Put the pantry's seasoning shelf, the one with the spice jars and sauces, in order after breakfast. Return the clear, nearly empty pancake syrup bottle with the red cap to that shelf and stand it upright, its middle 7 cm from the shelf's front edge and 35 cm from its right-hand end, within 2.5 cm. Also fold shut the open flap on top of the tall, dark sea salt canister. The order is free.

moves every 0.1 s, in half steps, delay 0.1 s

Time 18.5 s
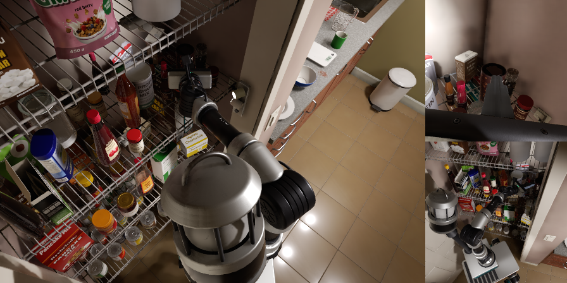C556 R490672446491532594600500510000e547639308

hold
hold
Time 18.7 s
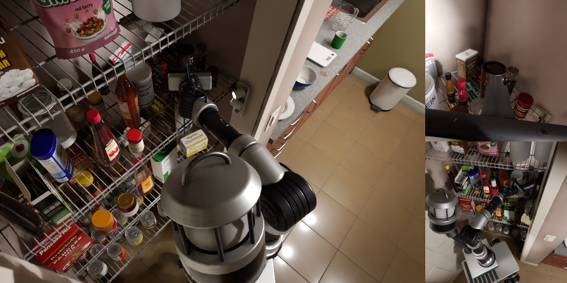C556 R490672445491532594600500510000e547639307

hold
R500506488497498501500
R500512475496498500500
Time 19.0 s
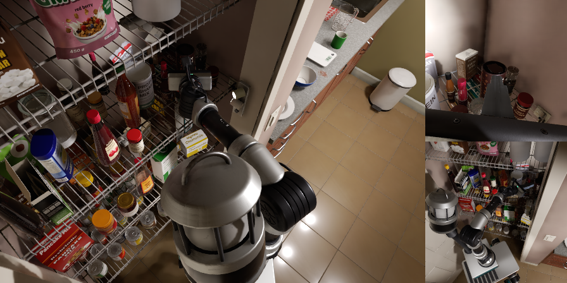C556 R490672445491532594600500510000e547639307

R501524448493496501500
R500536425489492499500
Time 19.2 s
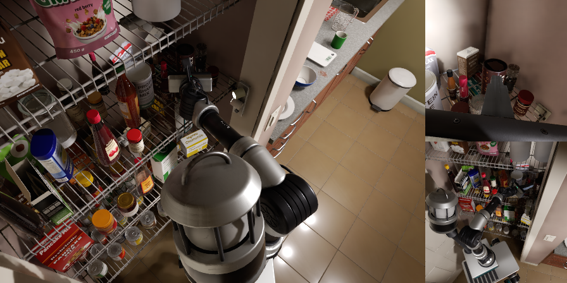C556 R490673443490534594599500511000e548639306

R502552401487490499500
R504562384483488498500
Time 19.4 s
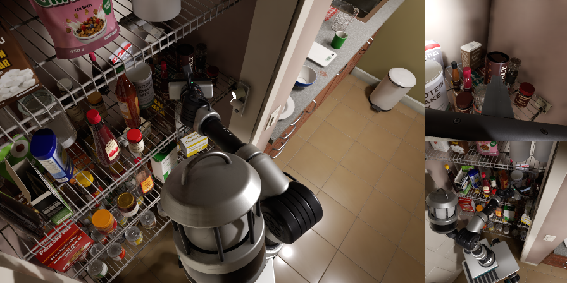C556 R490677436488537592599500513000e549639301

R504570377481488497500
R504574377481488497540
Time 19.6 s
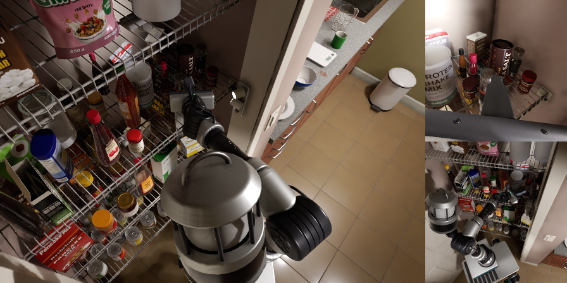C556 R491682426485541590599500517000e552640294

R503578378480488496540
R500582379480488496540
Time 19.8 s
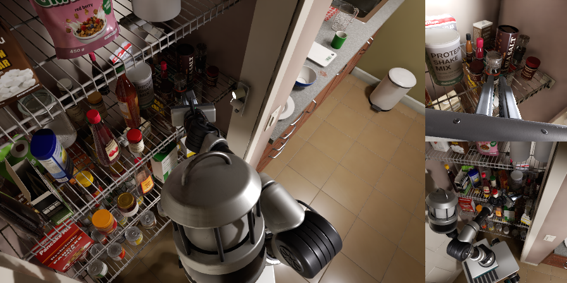C556 R491688415482545587598500520021e557641286

R496586382480488496540
R493590384481486494540
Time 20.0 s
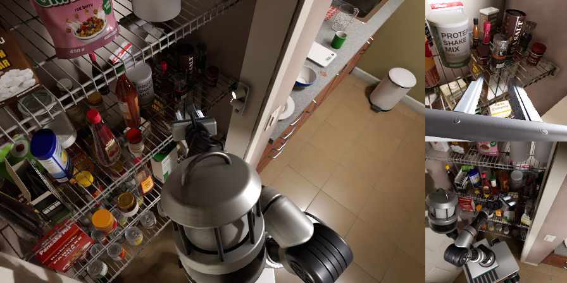C556 R491695405479551584597500524060e561643281

R487596390479486493525
R480600395479486493500
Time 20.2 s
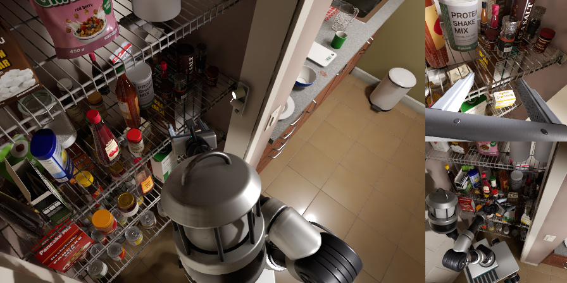C556 R490703395477555580596500528096e566645277

R469604403479486493500
R459606413481486494500
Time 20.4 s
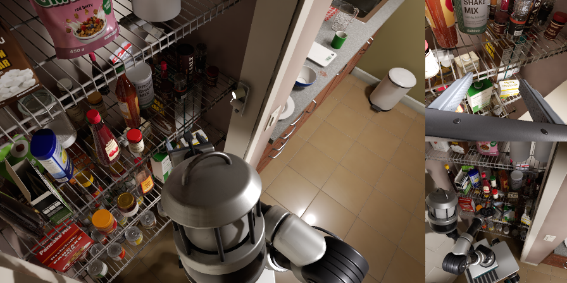C556 R488711386475560576595500531096e569646275

R446608427483486493500
R434612441485486494500
